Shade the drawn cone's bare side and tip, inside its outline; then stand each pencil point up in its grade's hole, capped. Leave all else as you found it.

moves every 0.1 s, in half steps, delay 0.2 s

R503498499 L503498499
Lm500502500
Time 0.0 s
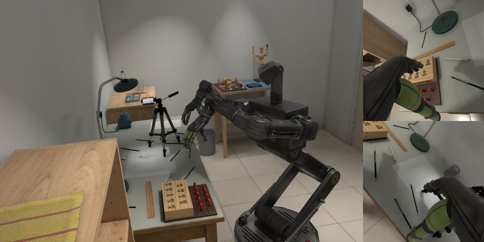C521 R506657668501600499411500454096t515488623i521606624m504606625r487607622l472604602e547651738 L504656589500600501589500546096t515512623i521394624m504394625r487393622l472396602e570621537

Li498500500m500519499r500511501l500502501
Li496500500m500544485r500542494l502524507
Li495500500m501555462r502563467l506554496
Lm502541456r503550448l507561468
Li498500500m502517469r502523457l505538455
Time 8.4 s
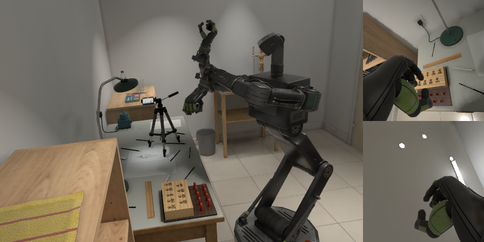C521 R527512669465407503580468450009t517529606i518564607m506544574r490540566l478539560e540616733 L505619588500600501589500546009t518470606i518435608m506457575r490460566l478460559e570584536

R471496486503444461500
R476500482505444462500
R481506471511446463500
R486514455521450466500
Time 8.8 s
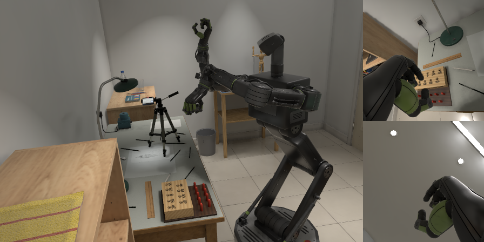C521 R519512666444419484583447480009t517529606i518564607m506544574r490540566l478539560e540615733 L504619588500600501589500546009t518470606i518435608m506457575r490460566l478460559e570584536

R501528434538458476500
R515542418551468487500
R515552423554480493500
R514556434553488497500e432564421
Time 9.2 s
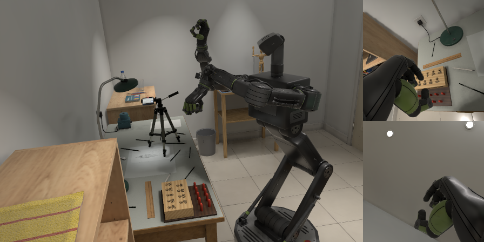C521 R516518653440442444571429497009t517529606i518564607m506544574r490540566l478539560e538616731 L505619588500600501589500546009t518470606i518435608m506457575r490460566l478460559e570584536

R513562442555492497500e454536443
R516572452560492496500e485506481
R516584466565492494500e502490505
R514598476569494495500e513484519
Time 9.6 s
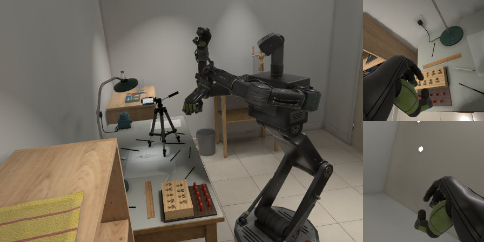C521 R518530639445468423569431479009t517529606i518564607m506544574r490540566l478539560e529624721 L504619588500600501589499546009t518470606i518435608m506457575r490460566l478460559e570584536

R511608486568496497500e519484525
R510614498570496498500e519484525
R511614510570494498500e521478526
R511610523568496497500e527474531
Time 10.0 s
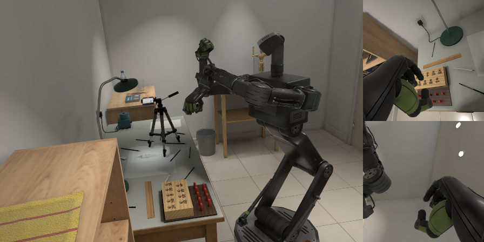C521 R521557633448516416568449448009t517529606i518564607m506544574r490540566l478539560e532620725 L505619589500600501589500546009t518470606i518435608m506457575r490460566l478460559e570584536

R510602534565496498500
R511586541558496499500
R510568540547498498500
R507550532536498499500
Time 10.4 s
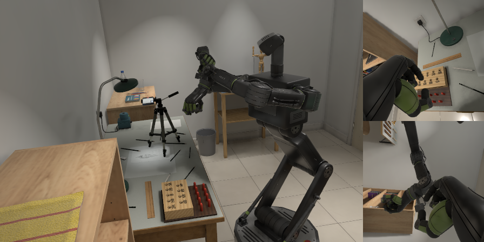C521 R522582639451555432570479432009t517529606i518564607m506544574r490540566l478539560e537615731 L505619588500600501589500546009t518470606i518435608m506457575r490460566l478460559e570584536

R506532520524498501500
R505514509513500500500
hold
hold
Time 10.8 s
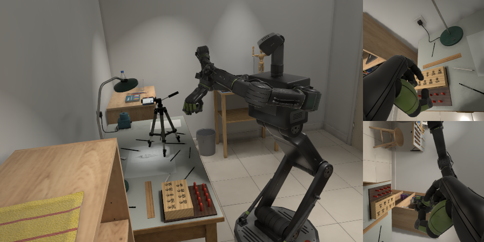C521 R523592646452569445571494430009t517529606i518564607m506544574r490540566l478539560e539614732 L504619588500600501589500546009t518470606i518435608m506457575r490460566l478460559e570584536

hold
hold
hold
R504494495
hold
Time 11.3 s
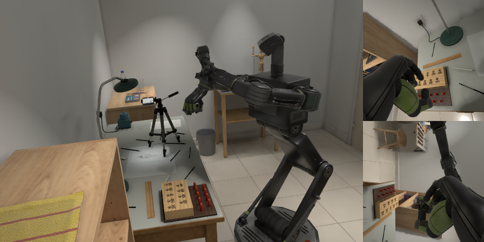C521 R523593646452570447571495430009t517529606i518564607m506544574r490540566l478539560e539613733 L504619588500600501589500546009t518470606i518435608m506457575r490460566l478460559e570584536

R505496498
hold
hold
L497528505503512499500
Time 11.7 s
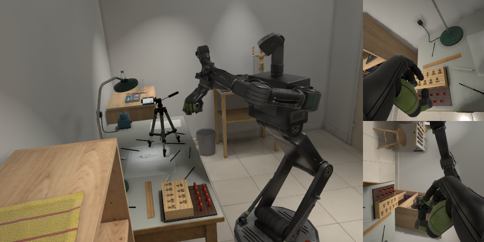C521 R524592646452570447571495430009t517529606i518564607m506544574r490540566l478539560e540612733 L505619588500600501589500546009t518470606i518435608m506457575r490460566l478460559e570584536

L492560512504524495500
L486586515505532494500
L482600518507538495500
L481610522511542496500e498576486
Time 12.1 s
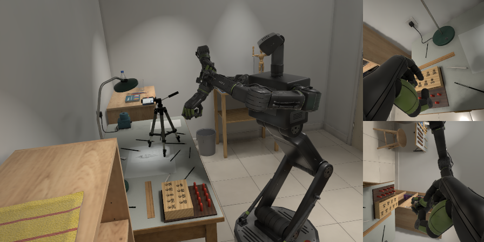C521 R524592646452570447571495430009t517529606i518564607m506544574r490540566l478539560e540612733 L503631591504600503595496532009t518470606i518435608m506457575r490460566l478460559e569592535

L480612524512542497500e500574491
L481612522512540499500e502576496
L482612523510538503500e504576500
L485612522511534505500e504574506
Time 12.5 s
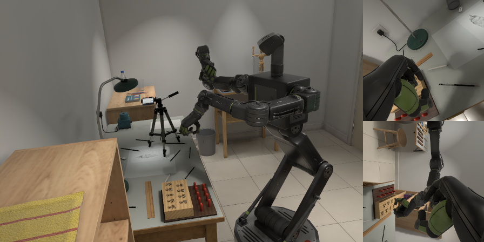C521 R524592646452570447571495430009t517529606i518564607m506544574r490540566l478539560e540612733 L498655596509599509600491501009t518470606i518435608m506457575r490460566l478460559e569609533

L487614523510532507500
L488612525508532511500
L490608526507532512500
L491598522507528512500
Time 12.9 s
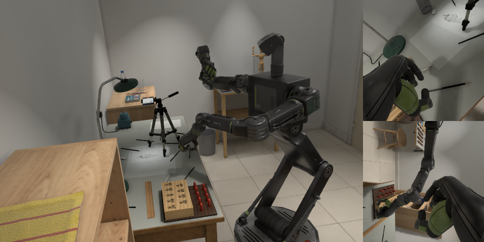C521 R524592646452570447571495430009t517529606i518564607m506544574r490540566l478539560e540612733 L494680602507599514597497475009t518470606i518435608m506457575r490460566l478460559e570625535

L491584518506522510500
L495564511504514506500e500532527
L498548504500508504500
L501524503
